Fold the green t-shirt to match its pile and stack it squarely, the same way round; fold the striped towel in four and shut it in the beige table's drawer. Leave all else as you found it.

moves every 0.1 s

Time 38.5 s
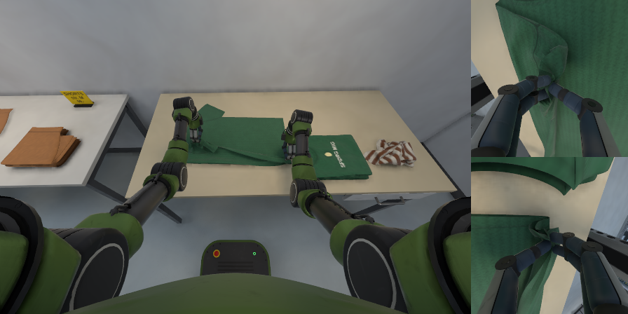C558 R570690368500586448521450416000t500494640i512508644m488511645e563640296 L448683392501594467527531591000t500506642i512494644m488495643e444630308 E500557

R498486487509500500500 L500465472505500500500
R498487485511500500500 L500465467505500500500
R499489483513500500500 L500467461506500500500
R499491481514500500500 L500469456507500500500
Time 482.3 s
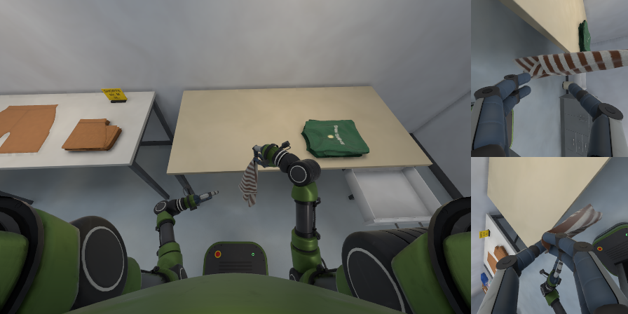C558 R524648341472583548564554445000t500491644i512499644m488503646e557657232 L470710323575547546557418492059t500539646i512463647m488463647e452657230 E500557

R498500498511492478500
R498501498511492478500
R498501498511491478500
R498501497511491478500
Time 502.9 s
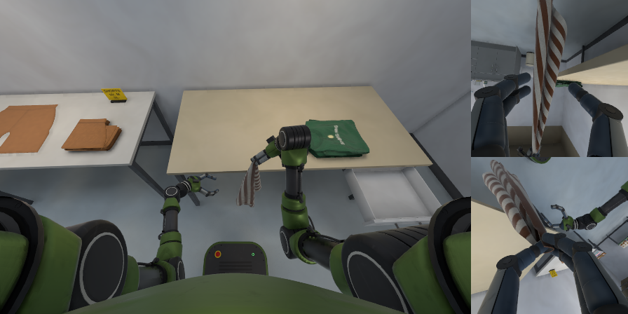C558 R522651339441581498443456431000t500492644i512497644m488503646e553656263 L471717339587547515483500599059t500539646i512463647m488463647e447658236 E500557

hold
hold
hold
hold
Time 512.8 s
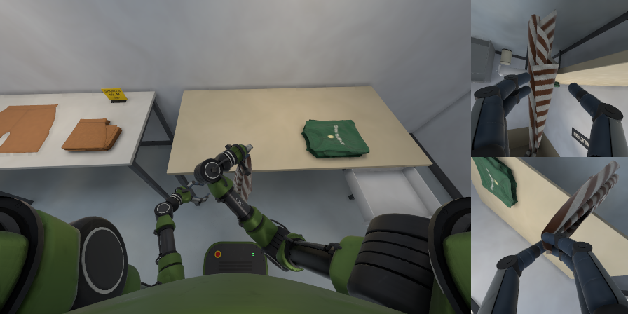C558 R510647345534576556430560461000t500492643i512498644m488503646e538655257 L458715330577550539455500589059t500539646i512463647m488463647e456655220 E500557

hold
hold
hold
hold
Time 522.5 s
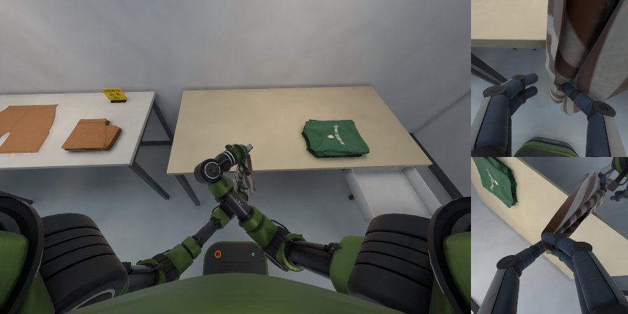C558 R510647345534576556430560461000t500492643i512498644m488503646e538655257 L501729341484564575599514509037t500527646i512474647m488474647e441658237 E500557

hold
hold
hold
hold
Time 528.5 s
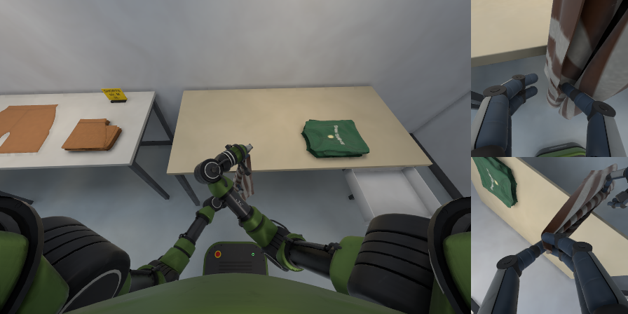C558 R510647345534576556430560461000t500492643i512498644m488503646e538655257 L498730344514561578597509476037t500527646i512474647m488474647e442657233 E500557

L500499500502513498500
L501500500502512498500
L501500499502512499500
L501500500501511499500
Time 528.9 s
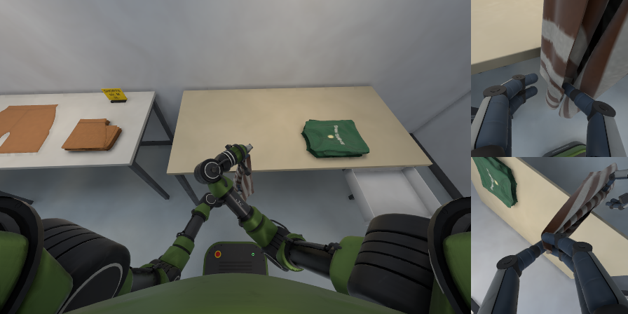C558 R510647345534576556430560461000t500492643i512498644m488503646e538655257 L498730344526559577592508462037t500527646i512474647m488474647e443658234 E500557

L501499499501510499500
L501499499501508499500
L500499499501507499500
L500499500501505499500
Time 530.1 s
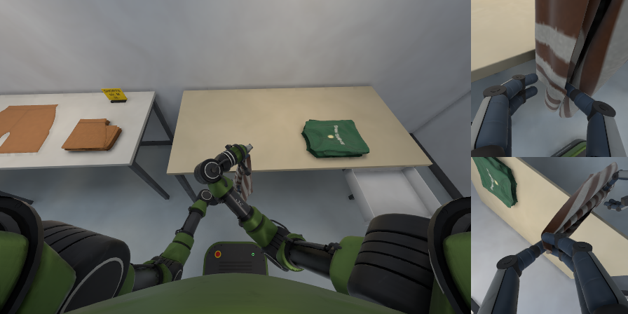C558 R510647345534576556430560461000t500492643i512498644m488503646e538655257 L499729344537557573587507451037t500527646i512474647m488474647e444658237 E500557

hold
hold
hold
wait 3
Lt500499500i500501500m500501500
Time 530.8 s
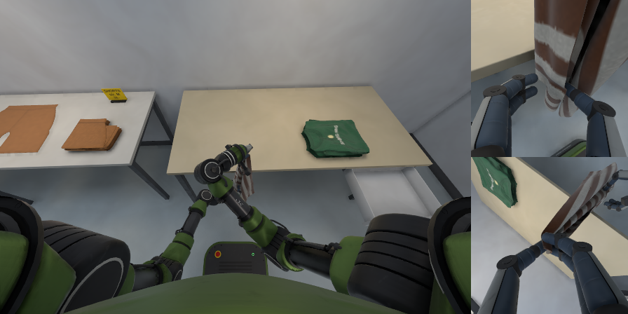C558 R510647345534576556430560461000t500492643i512498644m488503646e538655257 L499729344537557573587507451037t500527646i512474647m488474647e444658237 E500557

L501500499t500494499i500505499m500505499
Lt500499500i500501500m500501500
L501500500t500492498i500506499m500506499
Lt500499500i500501500m500501500
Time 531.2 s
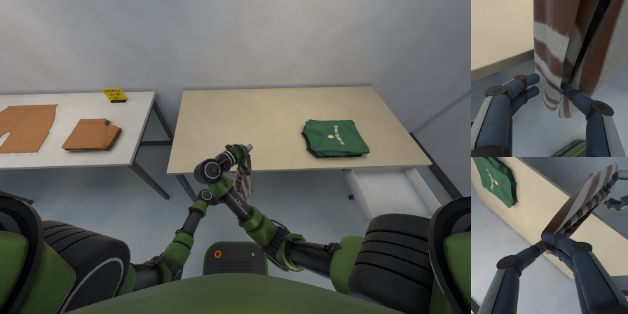C558 R510647345534576556430560461000t500492643i512498644m488503646e538655257 L499730344537557573587507451028t500522645i512478646m488478646e444658237 E500557

Lt500498500i500502500m500502500
Lt500494499i500505499m500506499
L501500500t500499500i500501500m500501500
Lt500490497i500508498m500508498
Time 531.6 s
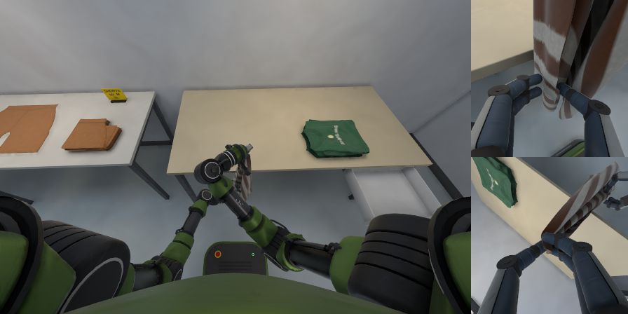C558 R510647345534576556430560461000t500492643i512498644m488503646e538655257 L499730344537557573587507451021t500519644i512481646m488481646e444658237 E500557

L501501500t500502501i500499501m500499501
Lt500495499i500504499m500505499
Lt500505502i500498501m500498501
Lt500503501
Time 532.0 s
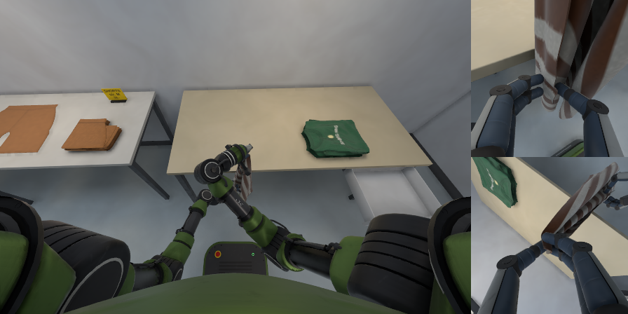C558 R510647345534576556430560461000t500492643i512498644m488503646e538655257 L499730344537557573587507451017t500517645i512483646m488483646e445658237 E500557

Lt500502501m500499501
Lt500495498i500503499m500504499
Lt500488496i500508497m500509497
Lt500498500i500502500m500502500
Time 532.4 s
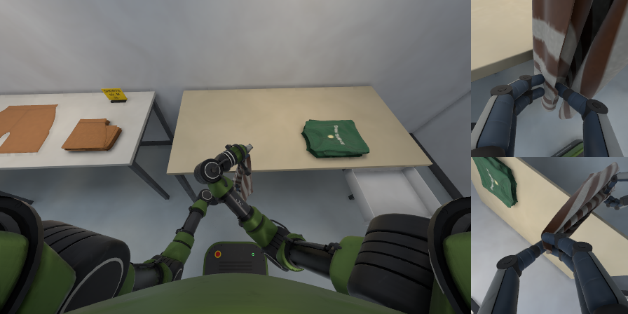C558 R510647345534576556430560461000t500492643i512498644m488503646e538655257 L499730344537557573587507451008t500512643i512486645m488487645e445658237 E500557

Lt500493497i500507498m500506498
Lt500485493i500513495m500513495
Lt500478488i500519492m500519492
Lt500481490i500516493m500516493
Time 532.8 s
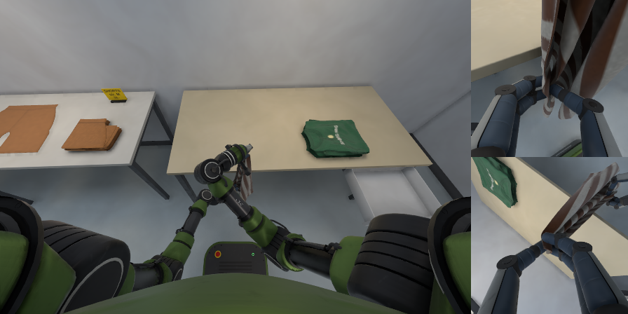C558 R510647345534576556430560461000t500492643i512498644m488503646e538655257 L499730344537557573587507451000t500506640i512491643m488494643e445658237 E500557

Li500516493m500515493
Lt500482490i500516493m500515493
Li500517493
Lt500481489
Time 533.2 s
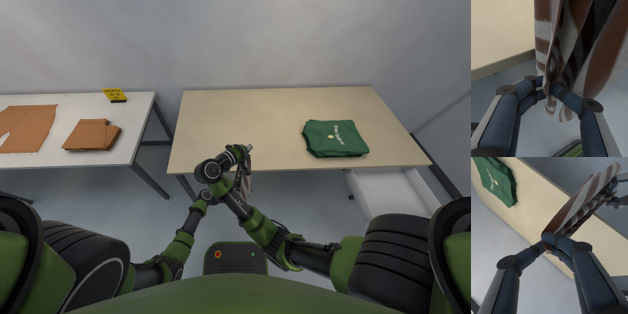C558 R510647345534576556430560461000t500492643i512498644m488503646e538655257 L499730344537557573587507451000t500506641i512492644m488494643e445658237 E500557

Li500517492m500516492
Li500517492
hold
hold
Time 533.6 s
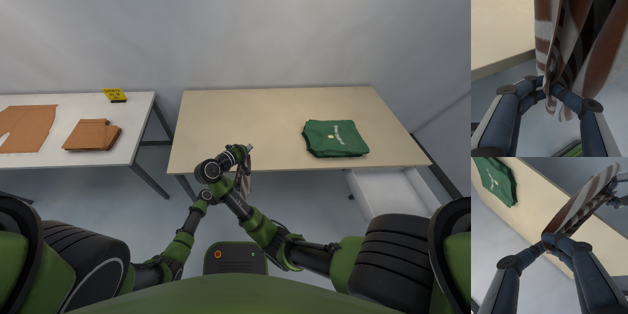C558 R510647345534576556430560461000t500492643i512498644m488503646e538655257 L499730344537557573587507451000t500506641i512492644m488495643e445658237 E500557

hold
hold
hold
hold
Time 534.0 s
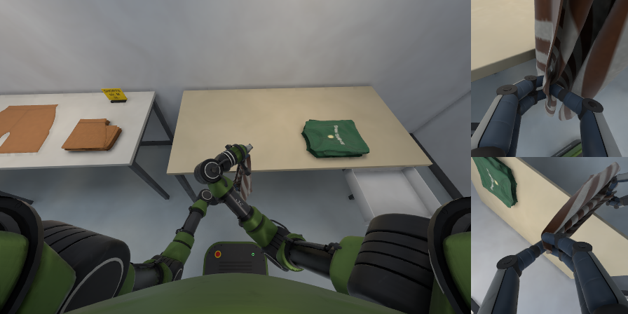C558 R510647345534576556430560461000t500492643i512498644m488503646e538655257 L499730344537557573587507451000t500506641i512492644m488495643e445658237 E500557

hold
hold
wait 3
Lt500483491i500515493m500513494
L501499499500500501500t500494498i500506498m500504499
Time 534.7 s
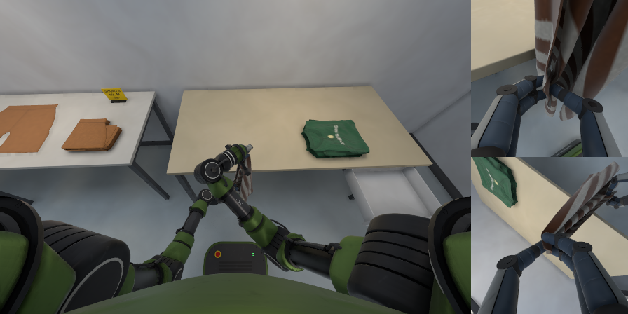C558 R510647345534576556430560461000t500492643i512498644m488503646e538655257 L499730344537557573587507451000t500506641i512492644m488494643e445658237 E500557

Lt500509503i500493502m500491502
Lt500514505i500489503m500487503
Lt500516504i500488502m500486502
Lt500510502i500492501m500492501
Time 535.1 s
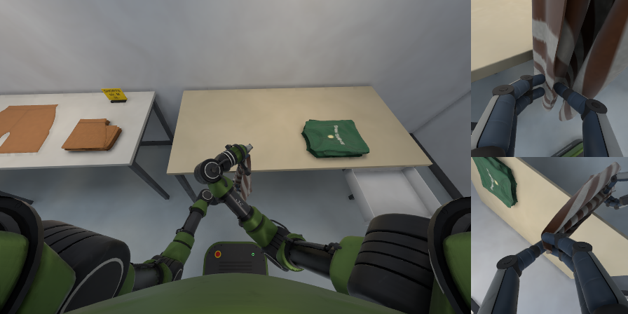C558 R510647345534576556430560461000t500492643i512498644m488503646e538655257 L499730344536557573587508451017t500517645i512483646m488484646e444658237 E500557

Lt500503500i500497500
Lt500502500i500498500m500497500
hold
L500499498t500504500i500496500m500496500
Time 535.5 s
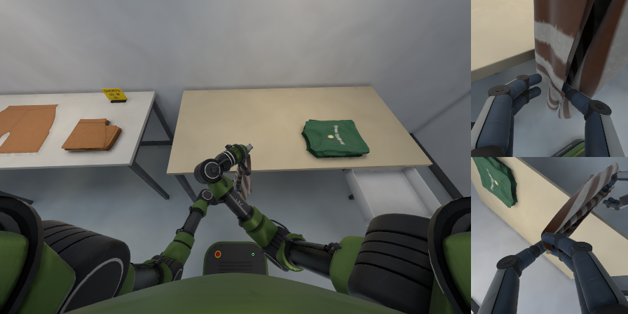C558 R510647345534576556430560461000t500492643i512498644m488503646e538655257 L499730344536557573587508451025t500522645i512480647m488479646e445658237 E500557

Lt500503500i500497500
L500499497t500504500i500496500m500496500
Li500497500
L501500497
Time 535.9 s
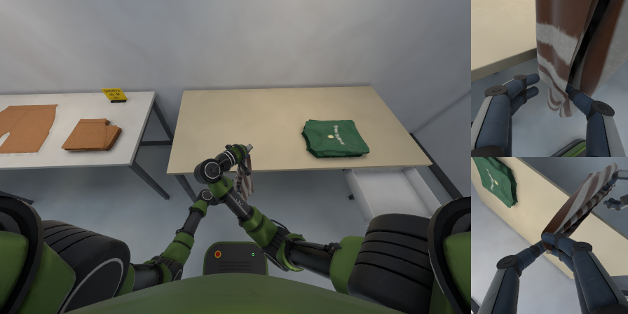C558 R510647345534576556430560461000t500492643i512498644m488503646e538655257 L499730344536557573587508451033t500526646i512476647m488475646e444658237 E500557

hold
L501499498
L501499498
L501499497
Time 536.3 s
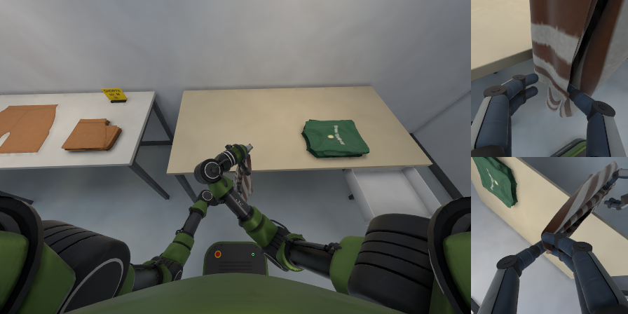C558 R510647345534576556430560461000t500492643i512498644m488503646e538655257 L499730343536557573587508451035t500527646i512475647m488474646e444658236 E500557

hold
L500499497
hold
hold
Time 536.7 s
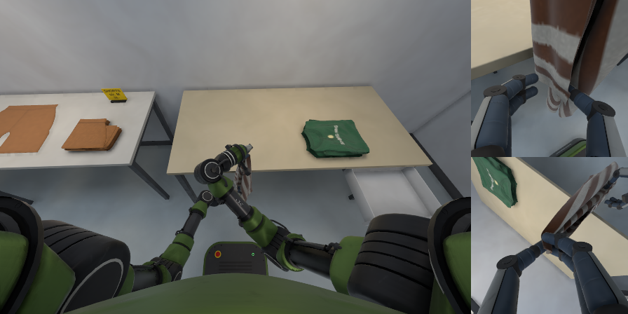C558 R510647345534576556430560461000t500492643i512498644m488503646e538655257 L499730343536557573587508451035t500527646i512475647m488474646e444658236 E500557

hold
hold
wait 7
L501500498
L501500496499500499500
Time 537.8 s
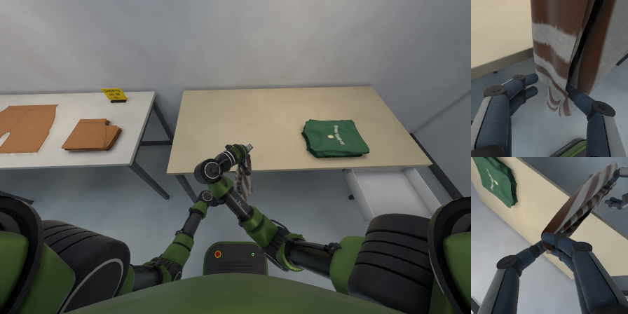C558 R510647345534576556430560461000t500492643i512498644m488503646e538655257 L499730343536557573587508451035t500527646i512475647m488474646e444658236 E500557

L501500494
L501500494
L500500494
L499500494
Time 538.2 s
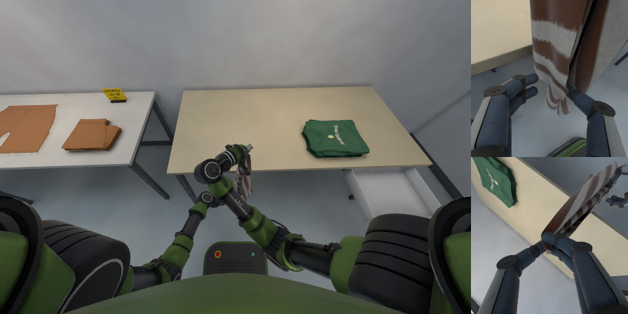C558 R510647345534576556430560461000t500492643i512498644m488503646e538655257 L499730341537558573587506451035t500527646i512475647m488474646e444658235 E500557

L497500495
L495500496
L494500497
L495500498
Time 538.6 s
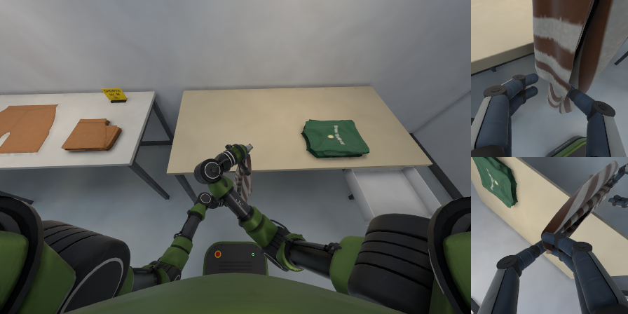C558 R510647345534576556430560461000t500492643i512498644m488503646e538655257 L498730340537558573587506451035t500527646i512475647m488474646e444658233 E500557

hold
hold
hold
L500499499
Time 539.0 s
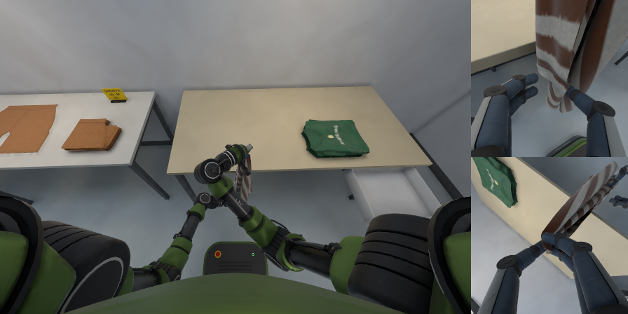C558 R510647345534576556430560461000t500492643i512498644m488503646e538655257 L497730340537558573587506451035t500527646i512475647m488474646e444657233 E500557

hold
hold
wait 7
L501500499t500498500i500501500
Lt500494498i500505499m500504499
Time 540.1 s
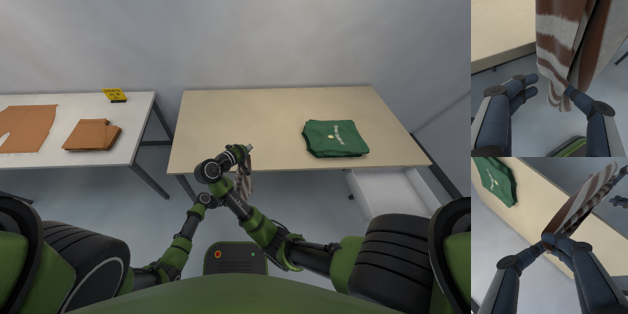C558 R510647345534576556430560461000t500492643i512498644m488503646e538655257 L497730340537558573587506451034t500526645i512475647m488474646e444657233 E500557

L502499498t500497500i500502500m500502500
L502499498t500490497i500508498m500508498
L503499498t500499501i500502501m500502501
Lt500496499i500504499m500503499
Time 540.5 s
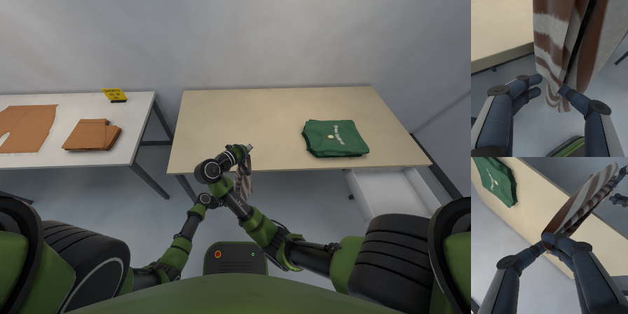C558 R510647345534576556430560461000t500492643i512498644m488503646e538655257 L498730339537558573587506451022t500519644i512480646m488479646e443657233 E500557

L502499498t500489496i500510497m500509498
L502499498t500498501i500503501m500504501
L502499498t500501502i500501501
L502499499t500500501i500501500m500501500
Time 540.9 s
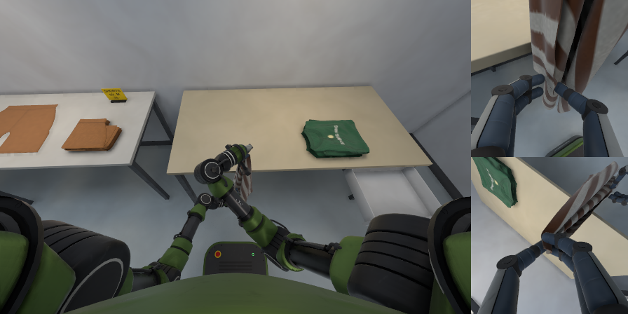C558 R510647345534576556430560461000t500492643i512498644m488503646e538655257 L498730339537558573587506451015t500516645i512484646m488483647e443657233 E500557

L502499499t500501501i500501500m500501500
L502499499t500494498i500505499m500505498
L502499498t500499501i500501501m500501501
L502499498t500495498i500503499m500503499
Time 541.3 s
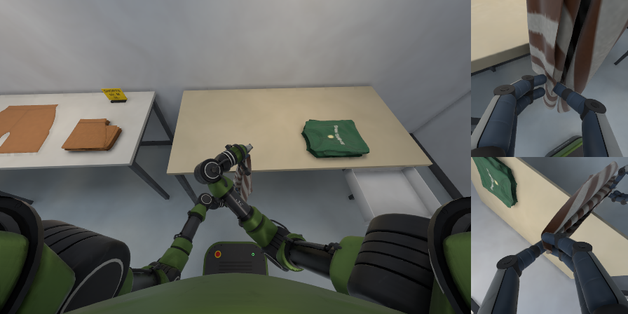C558 R510647345534576556430560461000t500492643i512498644m488503646e538655257 L499730339537558573587506451009t500513644i512487646m488486646e443657233 E500557

L502499498t500488495i500509497m500510497
L503499498t500498501i500503501m500503501
Lm500501502
L503499498t500499500i500502500m500502500
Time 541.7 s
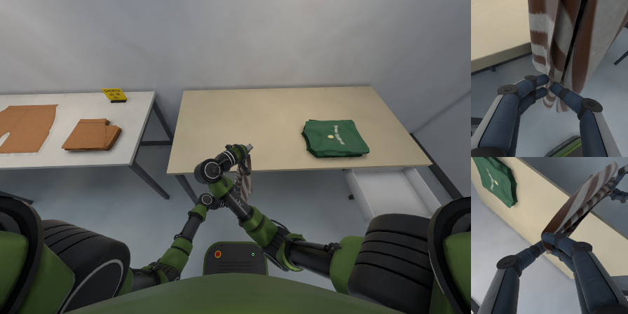C558 R510647345534576556430560461000t500492643i512498644m488503646e538655257 L500730339537558573587506451002t500509645i512490646m488490646e443657232 E500557

Lt500483492i500514494m500514494
L502499498t500473483i500522488m500522488
Lt500477485
L501499499m500517491
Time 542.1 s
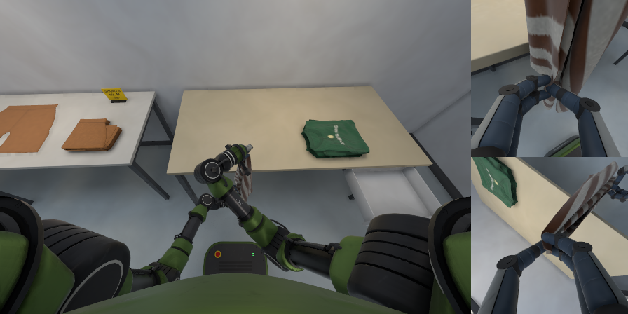C558 R510647345534576556430560461000t500492643i512498644m488503646e538655257 L500730338537558573587506451000t500503641i512493645m488497643e443657232 E500557

Lt500479487i500520490
hold
hold
hold
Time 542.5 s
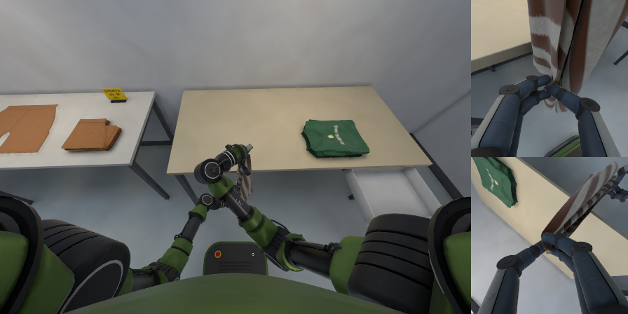C558 R510647345534576556430560461000t500492643i512498644m488503646e538655257 L500730338537558573587506451000t500503641i512493645m488497643e443657232 E500557

hold
hold
hold
hold
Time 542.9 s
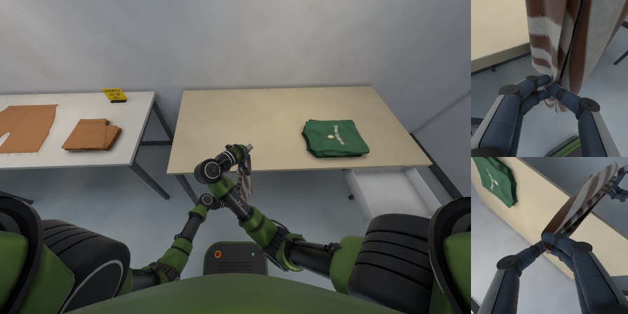C558 R510647345534576556430560461000t500492643i512498644m488503646e538655257 L500730338537558573587506451000t500503641i512493645m488497643e443657232 E500557

hold
hold
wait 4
R501500499500499499500 L495497499501500502500
R501500499500498499500 L490495499501500503500
